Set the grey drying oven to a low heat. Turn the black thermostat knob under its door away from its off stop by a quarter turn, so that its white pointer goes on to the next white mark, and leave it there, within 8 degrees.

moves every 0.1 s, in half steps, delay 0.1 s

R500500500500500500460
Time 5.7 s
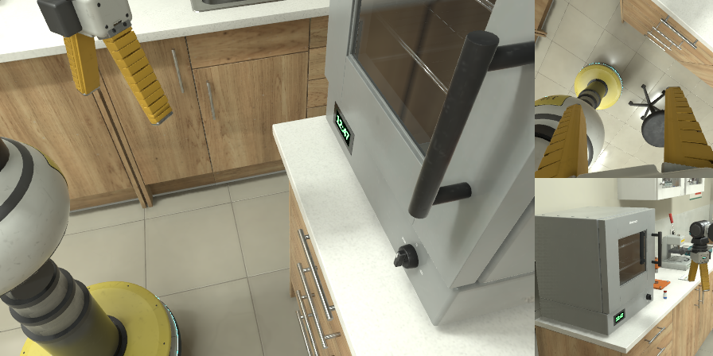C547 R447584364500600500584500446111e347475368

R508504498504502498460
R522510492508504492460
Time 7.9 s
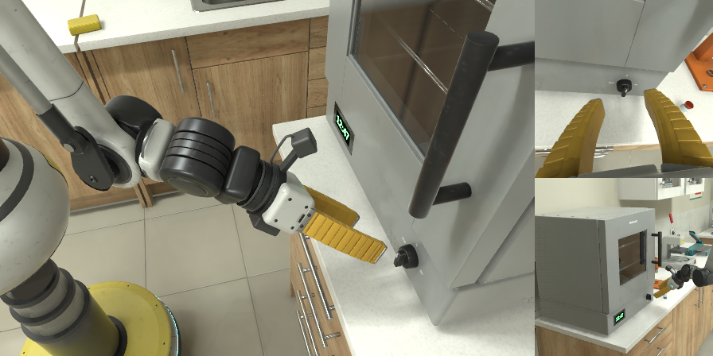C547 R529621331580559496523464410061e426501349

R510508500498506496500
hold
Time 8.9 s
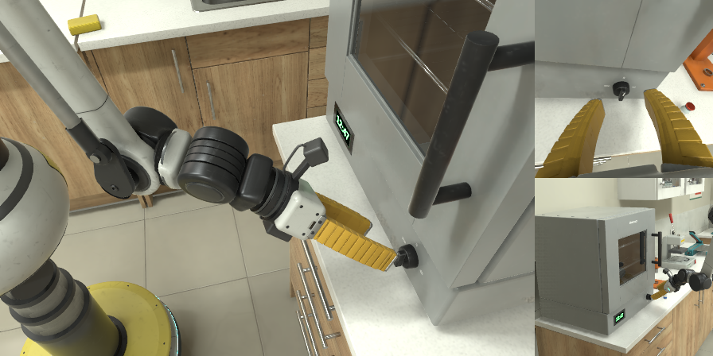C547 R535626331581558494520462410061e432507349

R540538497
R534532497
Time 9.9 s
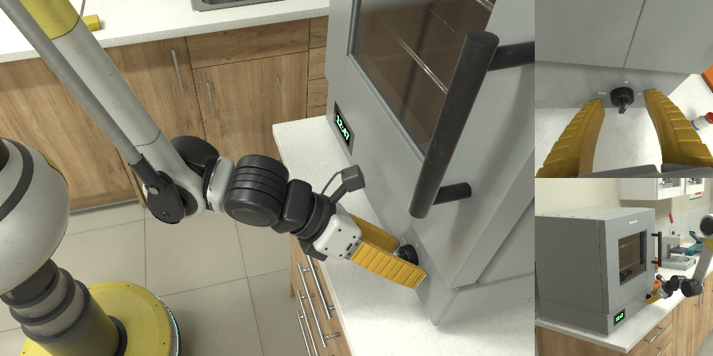C547 R545635330581558494520462409061e438516348

R500500500500500500460
hold
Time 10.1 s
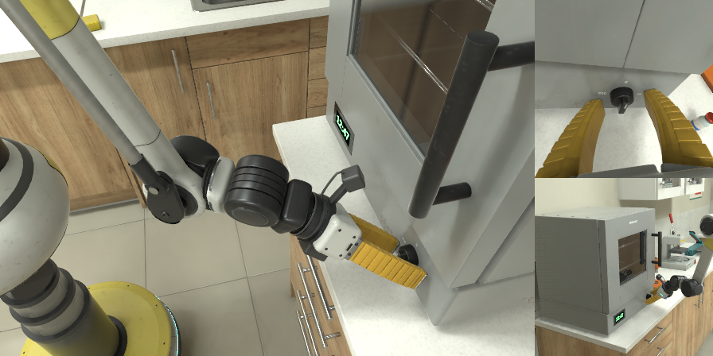C547 R545635330581558494520462409058e438516348

R500500500500500500471
hold
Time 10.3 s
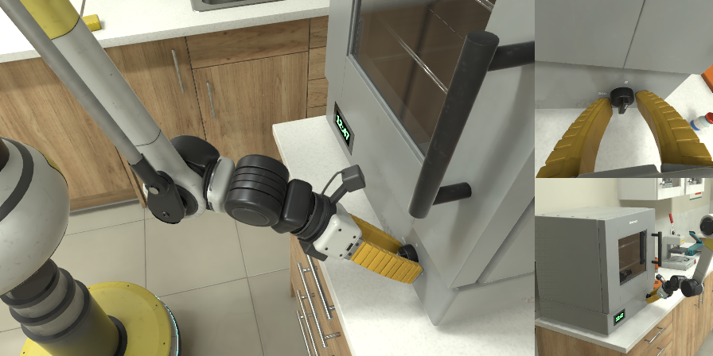C547 R545635330581558494520462409033e438516348

hold
hold
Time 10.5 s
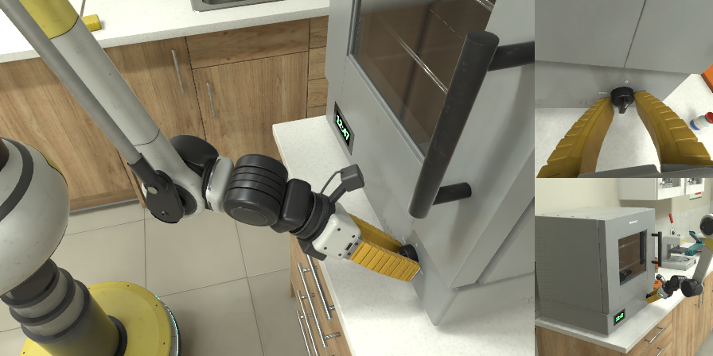C547 R544635330581558494520462409031e438516348

hold
R502500498500500502490
hold
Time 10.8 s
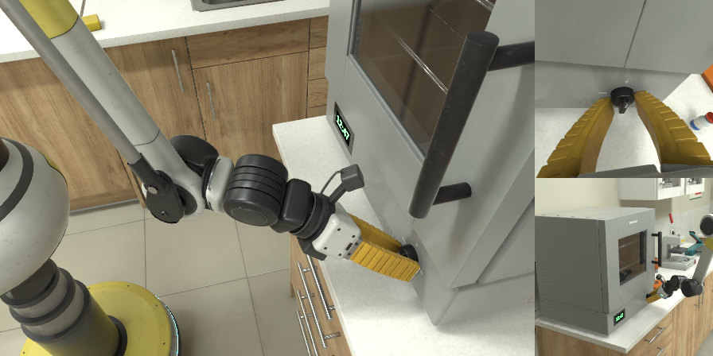C547 R544635330581558494520462409031e438516348

hold
R502502498508500502500
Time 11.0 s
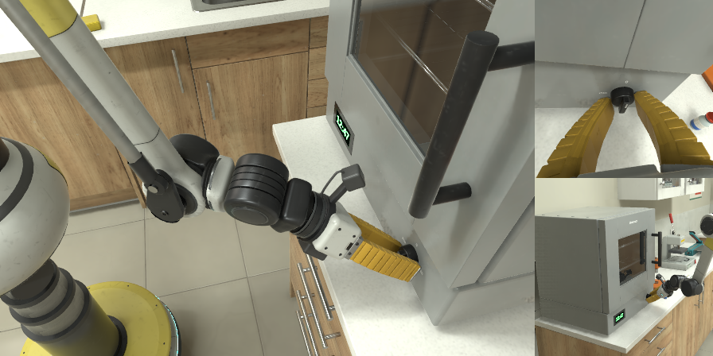C547 R544635330581559494520463409031e438516348

R502502500520500504500
R502502500530500505500
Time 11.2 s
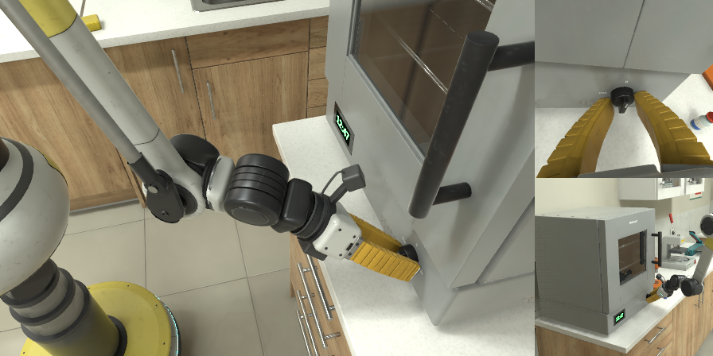C547 R544635330581559495521465409031e438516348

R502502500536502507500
R502502500538502509500
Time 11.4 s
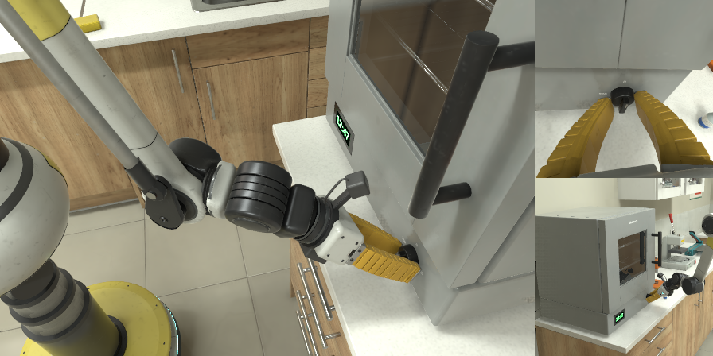C547 R544635330579561504522478405031e437515344

R502502502538502509500
R502502502540502509500
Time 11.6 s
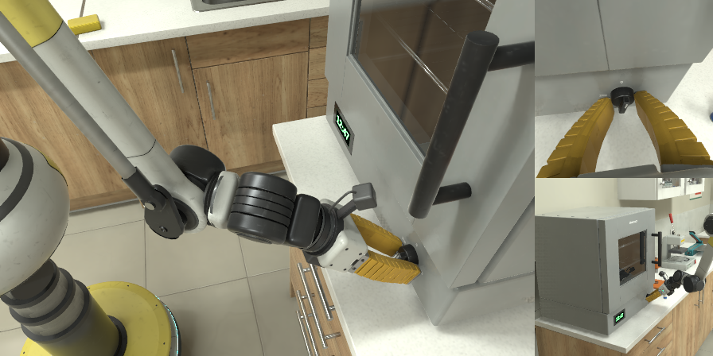C547 R544635331577563513522493403031e436516341

R502502502538502509500
R502502502538502509500
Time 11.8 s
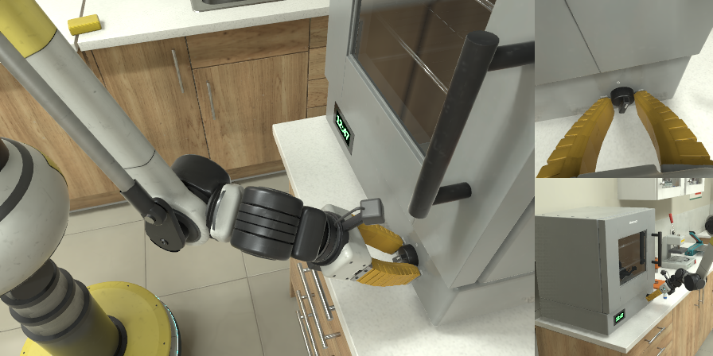C547 R544635331575563522522508403031e436517339

R502500502538502509500
R502500502540502509500
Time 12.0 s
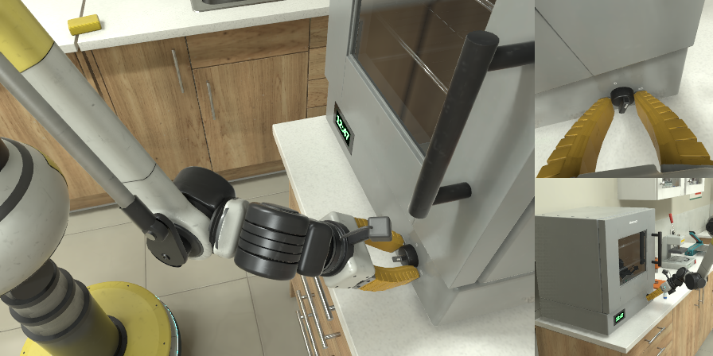C547 R544635331573562529522519404031e436518337

R502500502538502507500
R502500502538500507500
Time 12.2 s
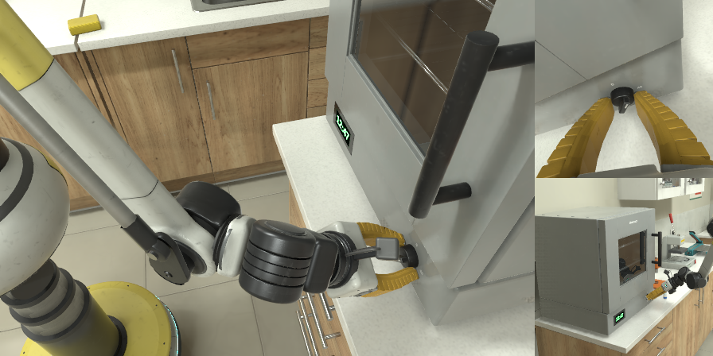C547 R544635331571560537521533408031e437521334

R502500502538500509500
R502500502540502509500
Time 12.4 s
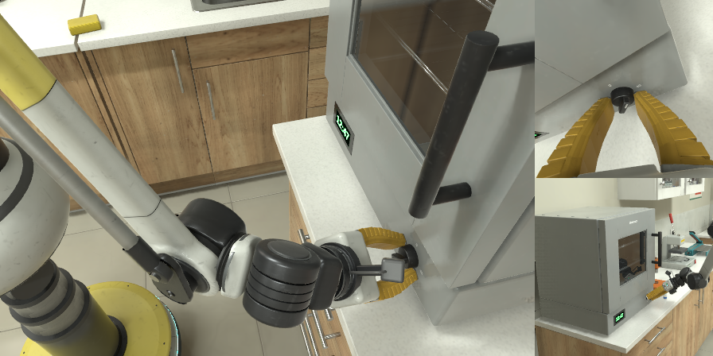C547 R544635331570556546520546414031e437524332

R502500502540502509500
R502500502538500509500
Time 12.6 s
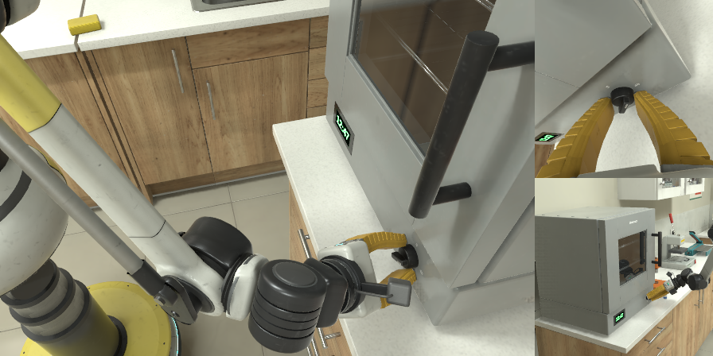C547 R544634331568551553518559421031e438528329

R502500502538500509500
R502498504538502509500
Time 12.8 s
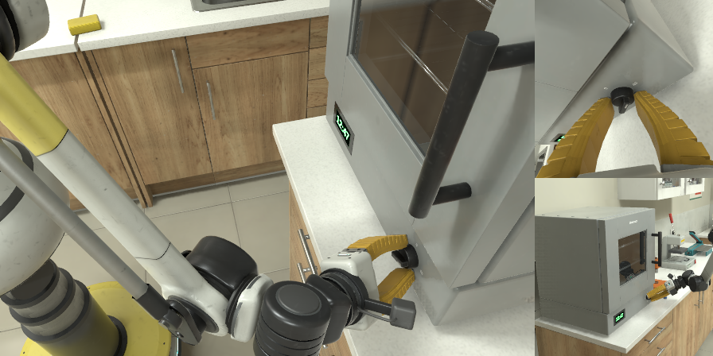C547 R544634331566543562515573433031e439535325

R502498504538502509500
R502498502536500507500
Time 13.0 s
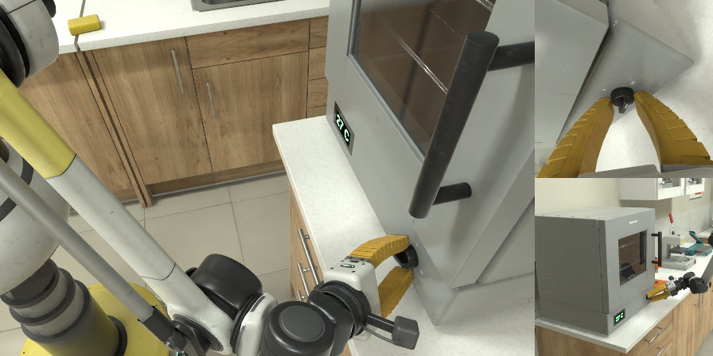C547 R544634332565536567512582444031e440539323

R502498502534500507500
R502498502526500505500
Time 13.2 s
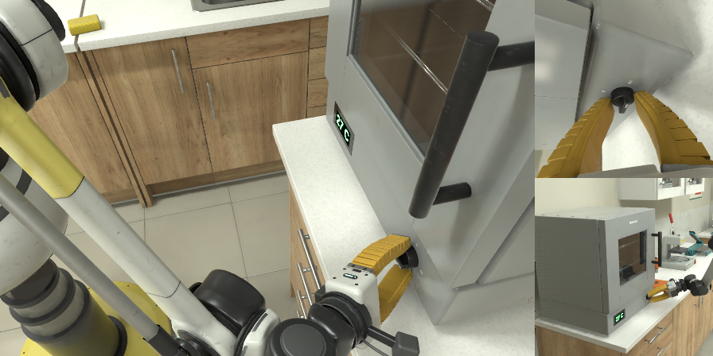C547 R544634332564529572510589455031e441544322

R502498502518500504500
hold
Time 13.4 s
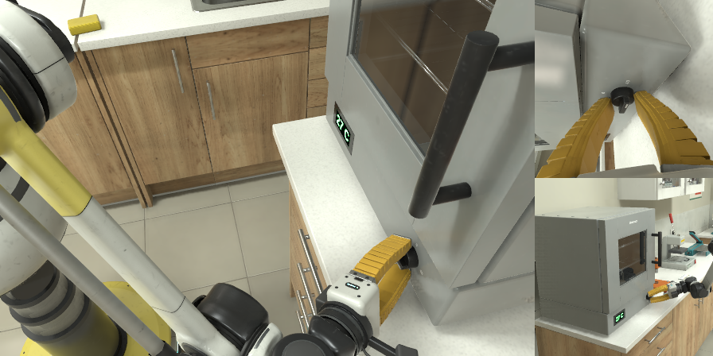C547 R544634332563525573508592462031e441546321

hold
R500500500
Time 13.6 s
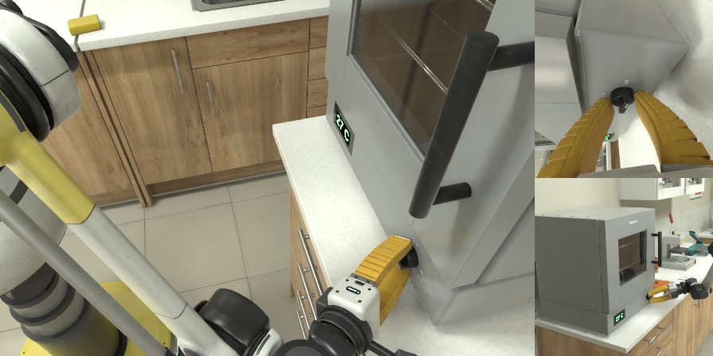C547 R544634332563522574508593465031e441547321

hold
hold
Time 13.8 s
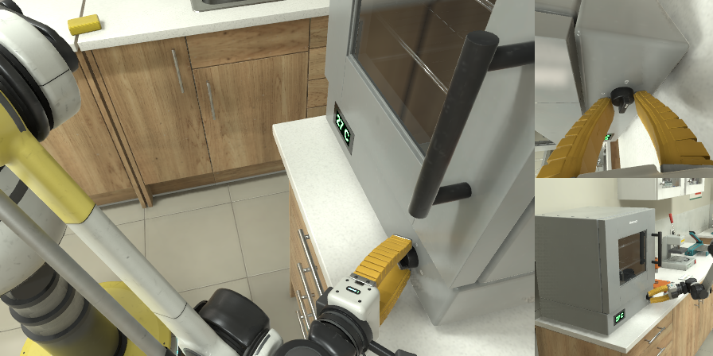C547 R544634332563522574508593465031e441547321

hold
R500500500500500500523
hold
